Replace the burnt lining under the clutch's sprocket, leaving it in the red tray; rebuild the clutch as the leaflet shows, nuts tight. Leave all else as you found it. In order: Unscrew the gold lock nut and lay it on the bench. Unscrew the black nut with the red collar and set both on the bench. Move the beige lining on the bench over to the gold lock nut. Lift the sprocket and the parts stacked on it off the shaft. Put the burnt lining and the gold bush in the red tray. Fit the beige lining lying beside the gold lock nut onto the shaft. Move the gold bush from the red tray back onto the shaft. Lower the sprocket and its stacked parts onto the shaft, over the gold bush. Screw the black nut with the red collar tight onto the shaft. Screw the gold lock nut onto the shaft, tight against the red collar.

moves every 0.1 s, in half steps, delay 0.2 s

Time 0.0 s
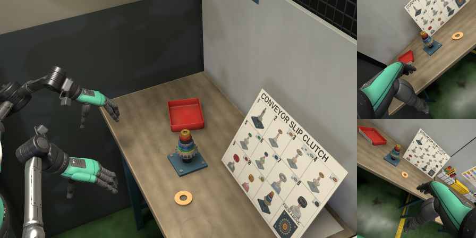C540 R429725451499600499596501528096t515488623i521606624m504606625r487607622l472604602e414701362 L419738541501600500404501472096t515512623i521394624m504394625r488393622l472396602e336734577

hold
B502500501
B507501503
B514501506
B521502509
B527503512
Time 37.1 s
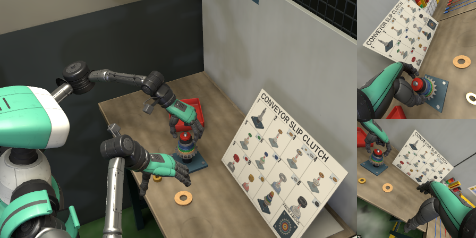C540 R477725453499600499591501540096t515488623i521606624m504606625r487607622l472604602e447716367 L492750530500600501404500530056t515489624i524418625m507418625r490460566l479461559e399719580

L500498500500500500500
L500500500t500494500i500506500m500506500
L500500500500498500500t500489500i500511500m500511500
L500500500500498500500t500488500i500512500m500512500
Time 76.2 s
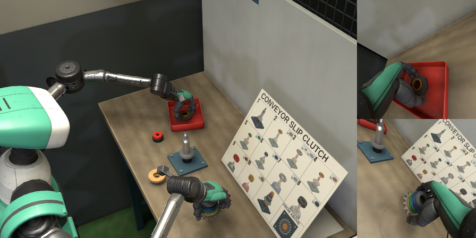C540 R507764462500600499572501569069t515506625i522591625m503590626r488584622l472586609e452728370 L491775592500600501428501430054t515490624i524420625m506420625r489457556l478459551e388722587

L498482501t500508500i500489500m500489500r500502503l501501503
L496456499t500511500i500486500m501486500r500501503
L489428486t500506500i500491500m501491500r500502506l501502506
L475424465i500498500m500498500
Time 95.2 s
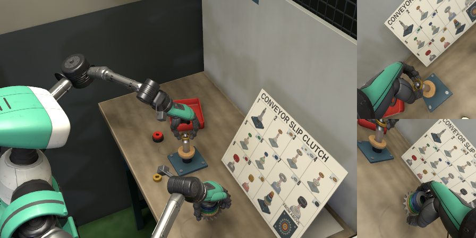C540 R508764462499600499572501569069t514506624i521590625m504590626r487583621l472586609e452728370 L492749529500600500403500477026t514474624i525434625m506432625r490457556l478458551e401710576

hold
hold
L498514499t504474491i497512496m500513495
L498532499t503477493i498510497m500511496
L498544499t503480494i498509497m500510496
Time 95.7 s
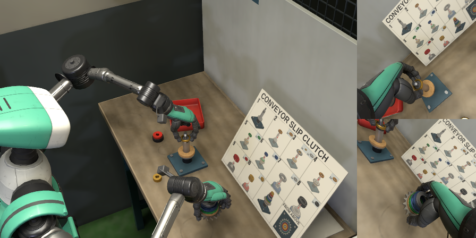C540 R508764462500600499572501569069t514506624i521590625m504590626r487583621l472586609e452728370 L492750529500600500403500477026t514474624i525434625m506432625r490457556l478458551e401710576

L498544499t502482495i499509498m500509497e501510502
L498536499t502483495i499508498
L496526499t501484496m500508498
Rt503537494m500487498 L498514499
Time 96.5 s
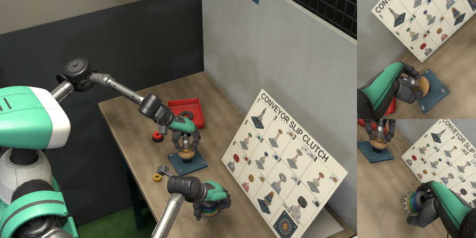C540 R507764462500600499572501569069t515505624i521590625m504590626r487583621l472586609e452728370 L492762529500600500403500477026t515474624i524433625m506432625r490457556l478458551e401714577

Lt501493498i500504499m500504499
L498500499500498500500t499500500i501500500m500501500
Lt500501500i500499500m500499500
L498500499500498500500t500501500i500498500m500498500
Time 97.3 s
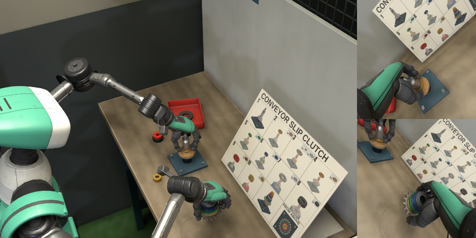C540 R508764462499600499572501569069t515505624i521590625m504590626r487583621l472586609e452728370 L492760529500600500403500475032t515477624i524430625m506429625r490457556l478458551e401714577

R486454542 L490402512r500502506l500502505
R480438559 L474418532
R474428574 L456456556l500500502
R474422582 L442490575r500500502l501500502e431506550
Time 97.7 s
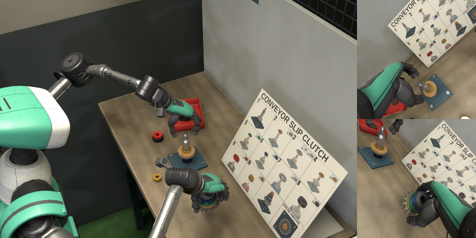C540 R506758467500600500572501569069t515505624i521590625m504590626r487583621l472586609e455727373 L491743530500600500403500475055t515488624i524418625m506417625r490460561l478461555e400708576

R474428588501498498500 L433520584499502502500r500500502
R474438595502494499500 L431534584r500500502
R472458600500492500500 L437550577r500500502l500500502
R474474607500490500500 L447564568r500500502
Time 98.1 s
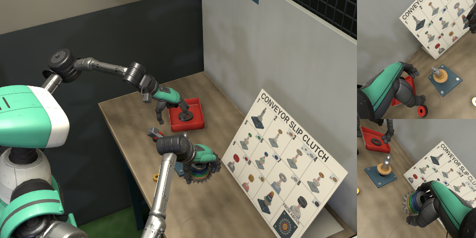C540 R502746482500600500572500570069t515505624i521590625m504590626r487583621l472586609e463721386 L481740543500600500403500476057t515489624i524417625m506417625r490460564l479461557e387708585

R478488610500488500500 L453580559
R480494611502486499500e521484592 L458590550e435538522
R479496606502486499500e513484589 L468586538
R479498600501486498500e507486588 L479570523
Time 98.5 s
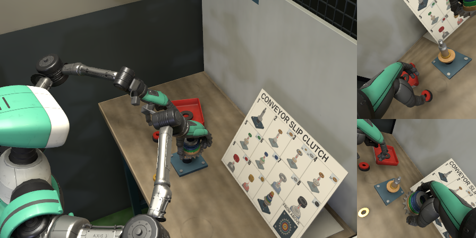C540 R496740506499600499566501575069t515505624i521590625m504590626r487583621l472586609e470717404 L469756558500600500403500476057t515489624i524417625m506417625r490460566l479461559e372717593

R483496587501488498500 L489544509
R488498563502492499500 L495522503
R494496536502496499500
R496496513
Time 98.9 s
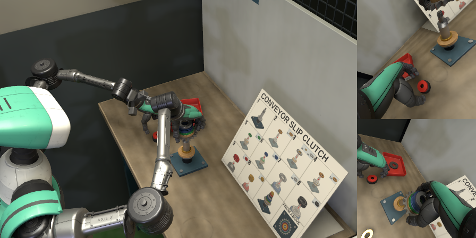C540 R492741524500600499559501580069t515505624i521590625m504590626r487583621l472586609e472714422 L465768563500600500403500476057t515489624i524417625m506417625r490460566l479461559e365723595

R499494502
hold
hold
hold
R499512498 L499508498t500494500i499506500m500506500
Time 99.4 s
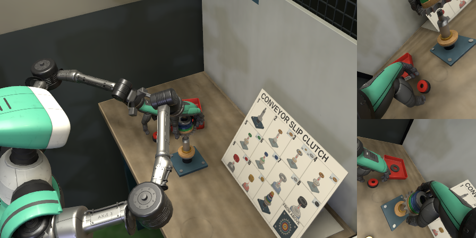C540 R492741529500600500558500582069t515505624i521590625m504590626r487582621l472586609e471714426 L465769563500600500403500476057t515489624i524417625m506417625r490460566l479461559e364723595

R499530498 L499520498t500489500i499511500m500511500
R499542498 L499528498t500496500i499502500m500502500
R500540500 L501528498i500501500m500501500
R498534499 L499526498t500497500i500504500m500504500
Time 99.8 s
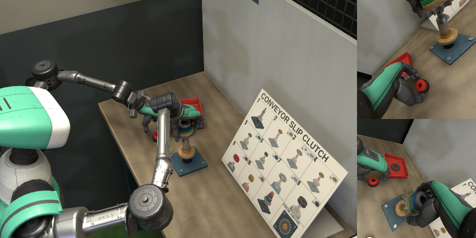C540 R492745528500600500558500582069t515505624i521590625m504590626r487582621l472586609e472716426 L465772563500600500403500476043t515482624i523424625m506424626r490460566l479461559e365724595

R498528499 L499524498t500496500i500505500m500505500
R498524499 L499514498i500504500m500505500
R498524499 L499504498t501497500m500501500
R498526499 Lt501492499i500503500m500503499r500500498l500499498
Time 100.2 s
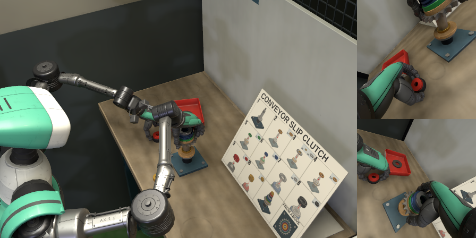C540 R492753529500600500558500581069t515505624i521590625m504590626r487582621l472586609e472719425 L466777563500600500403500476039t515481624i523427625m506427625r490460566l479461559e365725595

R500524500 L498504499t501486497i500506499m500505498r500500497l501500497
R500524500 Lm500506498l501499497
R499524498 Lt501486497i499508498m500507498r500500497l501499498
R498520499 Lt501488498r500500497l500500498
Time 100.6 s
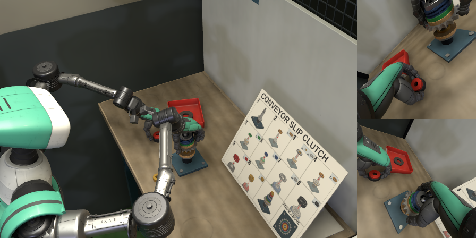C540 R492758529500600500558500582069t515505624i521590625m504590626r487582621l472586609e473722424 L466777563500600500403500476036t515479624i523427625m506428625r490459564l479461558e365726595

R500514500 Li499507499l500500498
R500510500 Li500508499r500500497l500500498
R498508499t501537494i499477499r501499500 Li500507499l500499498
R499506498 Lt501489498i500506499m500506499r500499497l500499498
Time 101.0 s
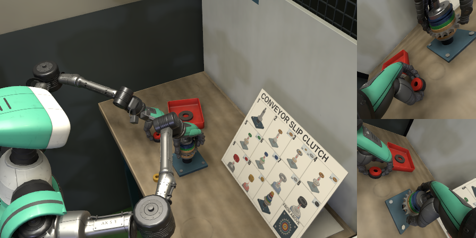C540 R492763529500600500558500582069t515505624i521590625m504590625r487582621l472586609e473724424 L466777563500600500403500476035t515479624i523428625m506428625r490460561l479460555e365726595

Lt501490498m500505499l500499498
R498496499 Lt500491498i499505499m500504499r500499498l500499498
R498496499 Lt500492499r499499498
Lt500493499i499504499
R499500498t500519499i500488500m500493499 Lt501488498i499507499m500506499r499499499
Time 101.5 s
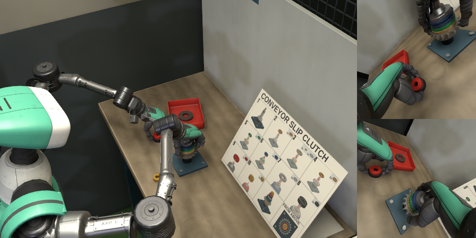C540 R492765529500600500558500581069t514506624i521590625m504590625r488583622l472586609e473725423 L466777563500600500403500476036t515479624i524428625m506428625r490459557l478459551e365726595

R499500498500498500500t501500500i500499500m500499500r500499500 Lt501486498i499508499r500499500
Rt500499500i500501500m500501500r500501500l500501500 Lt501486497m500507498
R498498499499498502500t500499500i500501500m500501500r500502500l500502500
R498498499499498502500t499499500i500501500m500502500r500503500l500503500
R498500499500496500500t500498500i500502500m500502500r500503500l500503500
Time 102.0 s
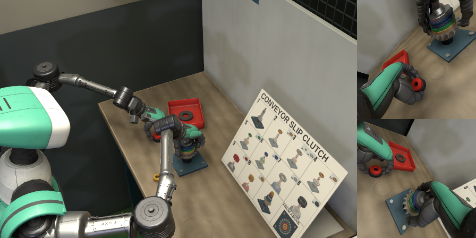C540 R492765528500600500557500582073t515504624i521592625m504592625r488583622l472586609e473725423 L466777563500600500403500476035t515479624i524428625m506428625r490458556l478458551e365726595

R498486499t500490500i500508500m500508500r500512500l500510497
R500462500t500487500i499510500m500513500r500514500l500513495
R502430501t500487498i500508499r500518500l500513494
R500408500i500505499
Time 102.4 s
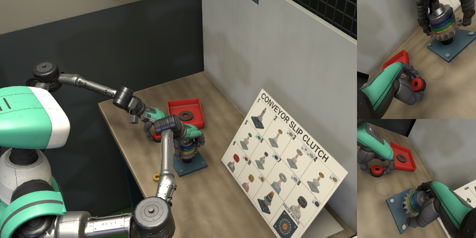C540 R491764528500600500556500583081t515500624i521597625m504595626r488589622l472591608e473725423 L466777563500600500403500476035t515479624i523428625m506429625r490457556l478458551e365726595

R500394494500502500500 L498492499
R501398482500506500500t501499500 L498470499
R505420454500512500500 L503438497500498500500
R507454419500520500500 L507410490500490500500e514464494
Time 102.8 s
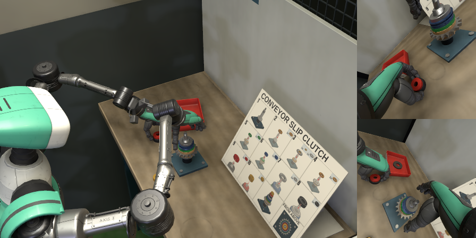C540 R492747528500600500556500583096t514488623i521606624m504606625r488606622l472603603e472718425 L465776562500600500403500476035t515479624i523428625m506429625r490457556l478458551e365726595

R508482394500524500500 L511408483500480500500
R511492386500526500500 L518424474502468501500
R511496386499528502500 L521448471502462501500
R512496389499528502500 L525456472500460500500
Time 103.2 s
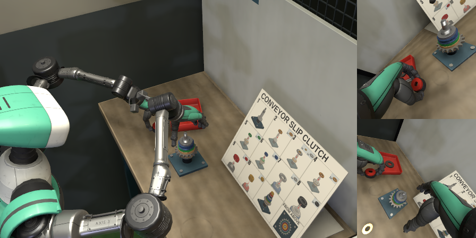C540 R493736514501600501566499575096t515488623i521606624m504606625r488607622l472603603e471713414 L467761561500600500405500469035t515479624i523428625m506429625r490457556l478458551e367720594

R510494390498528501500 L523458473500462500500
R510494388498528501500 L521458473502462501500e559464470
R508492388498528501500 L521458471502462501500e557462463
R510494388500528500500e458508423 L523458471500460500500e556460458
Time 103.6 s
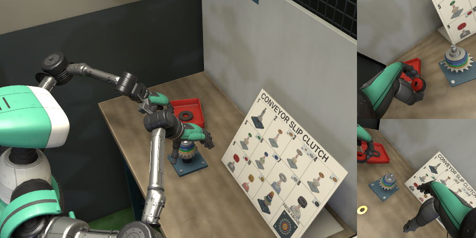C540 R496735492500600501579499561096t515488623i521606624m504606625r488607622l472603603e467715396 L471752555500600500416500445035t515479624i523428625m506429625r490457556l478458551e379714590

R509496400500524500500 L525462472500460500500e559470455
R509494421500520500500 L528458469502462501500e556470452
R504498451498512501500 L528470460502462501500e566474440
R502496478 L538476451500462500500e567472430
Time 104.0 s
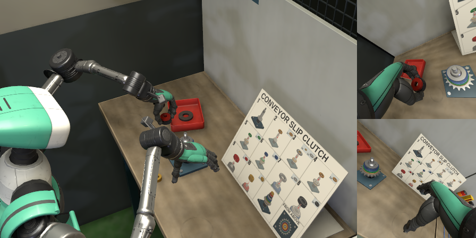C540 R498734472500600501588499547096t515488623i521606624m504606625r488607622l472603603e459717380 L475745551500600499432499427035t515479624i523428625m506429625r490457556l478458551e391707582

L547488441500462500500e567468416
L555496433500464500500e566464398
L550500436502468499500e557470398
R498500499 L539502447502476499500e543488419
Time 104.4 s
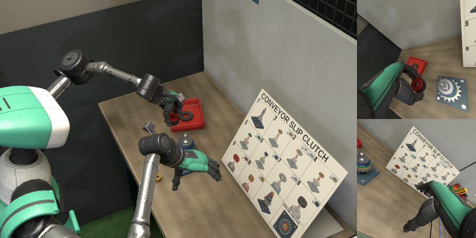C540 R499734463500600500592500540096t515488623i521606624m504606625r488607622l472603603e456718376 L482740542500600499454499411035t515479624i523428625m506429625r490457556l478458551e404701568

L524498468501484498500
L510500488
hold
hold
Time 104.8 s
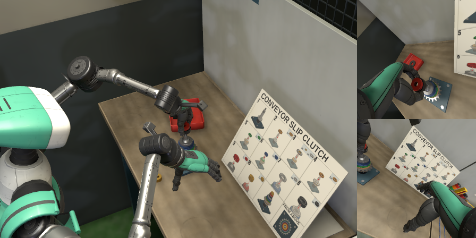C540 R499734463500600500591500540096t515488623i521606624m504606625r488607622l472603603e457718377 L492740529500600500474500403035t515479624i523428625m506429625r490457556l478458551e414698551

hold
hold
L498508499
L498516499
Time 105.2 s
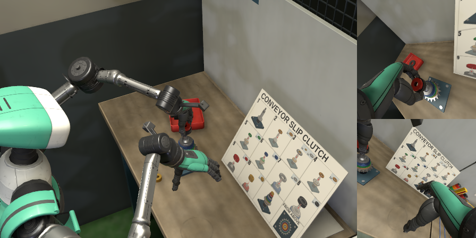C540 R499734463500600500591500540096t515488623i521606624m504606625r488607622l472603603e457718377 L492740529500600500475500403035t515479624i523428625m506429625r490457556l478458551e414698551

L498524499
L498522499
L498524499
L498522499
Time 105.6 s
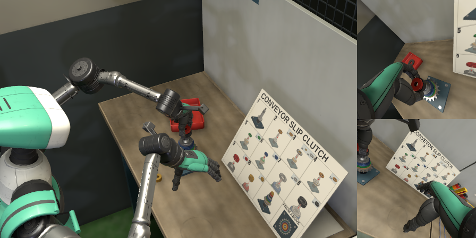C540 R499734463500600500591500540096t515488623i521606624m504606625r488607622l472603603e457718377 L492744529500600500475500403035t515479624i523428625m506429625r490457556l478458551e415699552

L498520499
L499514502500502500500
L499508502500512500500
L500502500500524500500
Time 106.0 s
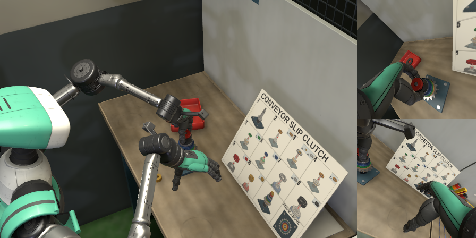C540 R499734463500600500591500540096t515488623i521606624m504606625r488607622l472603603e457718377 L492748529500600500475500403035t515479624i523428625m506429625r490457556l478458551e415701553

L498500499500540500500e475492534
L500502500500554500500
L500502500500562500500
L498500499498558499500
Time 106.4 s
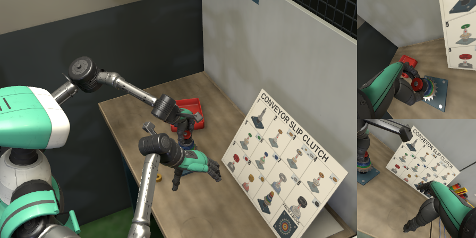C540 R499734463500600500591500541096t515488623i521606624m504606625r488607622l472603603e456718377 L492749529500600500456500410035t515479624i523428625m506429625r490457556l478458551e413701557

L498500499498538499500
L498500499500516500500
hold
hold
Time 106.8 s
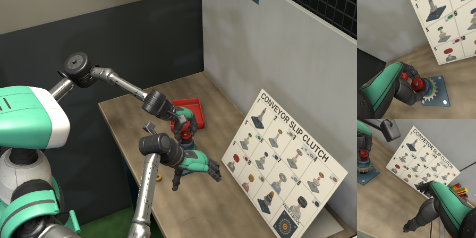C540 R499734464500600500591500540096t515488623i521606624m504606625r488607622l472603603e456718377 L492749530500600500429500430035t516479624i523428625m506429625r490457556l478458551e407702565

hold
L500502500t500493499i500504499m500503499
L500502500500502500500t499500500i500501500m500501500
Lt500501500i500499500m500499500
L504502501499504502500t500501500i500498500m500498500
L529502509t500502500i500498500m500498500e508498488
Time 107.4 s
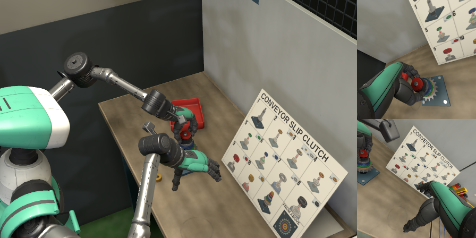C540 R499734463500600500591500540096t515488623i521606624m504606625r488607622l472603603e457718377 L492749530500600500428501430037t515480624i524427626m506428625r490457556l478458551e407702566

L546502520t500502500i500497500m500497500
L506500542t501499500
L451502554501498498500t502490500
L424502530t499484499
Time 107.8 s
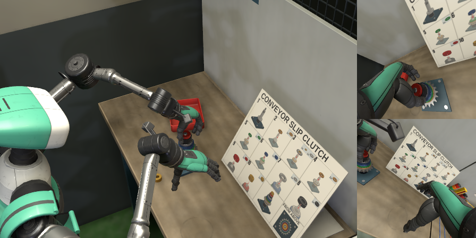C540 R498734463500600500591500540096t515488623i521606624m504606625r488607622l472603603e457718377 L497749531499600500427499432055t515496624i524425626m506425625r490457556l478458551e409702564

L435500479t499485499
L482496428t499497500i500499500m500499500r500501502l500502504e519484470
L532496407t499501501r500502506l500501503e550488436
L574498428t499503501l501502503e562500425
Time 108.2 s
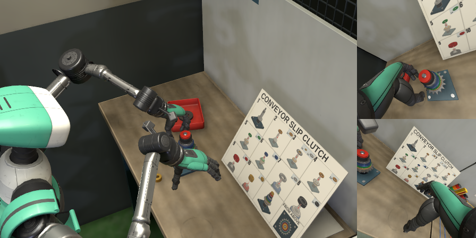C540 R498734464500600500591500541096t515488623i521606624m504606625r488607622l472603603e457718377 L485750533500600500428500431041t516480624i524424626m506425625r490457556l478458551e401702572

L585500459i501514500r500501504l501501503e552514438
L559498518i500508500m502512499r500500502e520514481
L519500570i500502500m501503500r500500502e486508527
L465498590i501499500r500500502l500500502
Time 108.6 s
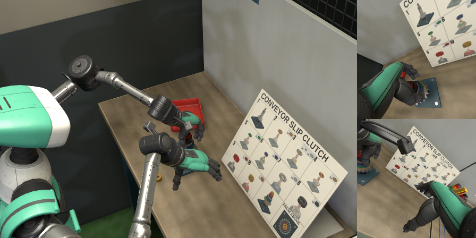C540 R499734463500600500591500540096t515488623i521606624m504606625r488607622l472603603e456717377 L499749522499600500428500431045t515483625i523423626m506422625r490460562l479461556e412701559

L426500572m500499500r500500502
L414500531t491495500l500500502
L432498484t489487499r500500501
L483498430t496496499e521490473
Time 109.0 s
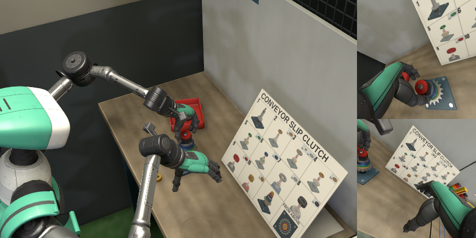C540 R499734463500600500591500540096t515488623i521606624m504606625r488607622l472603603e456718376 L491749536500600500428500431051t520490625i524423626m507424625r490460565l479461558e405702568

L533498410t498499500l500500501e553490434
L574500426t500501500e563500423
L585502459i501514499e553510434
L560500516i500508499m501511499
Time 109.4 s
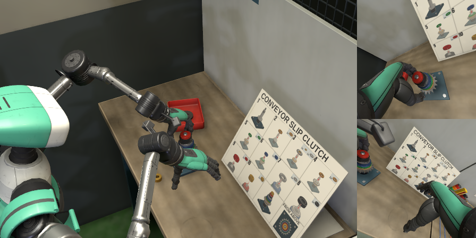C540 R498733464500600500591500541096t515488623i521606624m504606625r488607622l472603603e457718377 L488749528500600501429501430051t514482624i522411626m506421626r490460565l478461559e405700567

L519496570i500501500
L465500590m500501500
L426500572m500499500
L416500531t491494500e441490560
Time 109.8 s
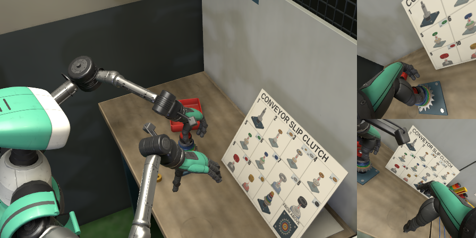C540 R499734463500600500591500540096t515488623i521606624m504606625r488607622l472603603e456718376 L499749530500600500427500431047t521486625i524424625m506424625r490460566l478461559e411702561

L432500482t489487500e471484521
L482500428t497496500e519484470
L534498408t498499500
L574500426
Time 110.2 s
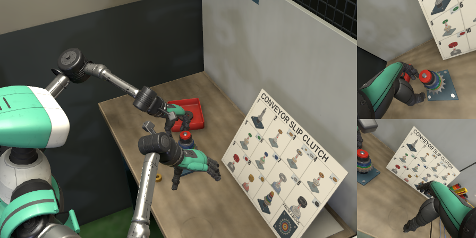C540 R498734464500600500591500541096t515488623i521606624m504606625r488607622l472603603e457718377 L485750535501600500428500431045t516484624i524424625m506423625r490460566l478461560e401701572

L585500459t501501500i501514500
L559500518i500507500m502511499
L519498570i500501500e483506528
L465498590m500501500e449496566
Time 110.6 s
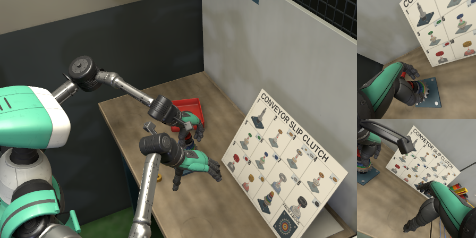C540 R499734463500600500591500540096t515488623i521606624m504606625r488607622l472603603e457718377 L499750523499600500428500431045t515483624i523424626m506422625r490460566l478461560e412702559

L426500572m500499500e431492578
L416500531t491494500i500499500
L432498482t489486500
L482500428t496495500
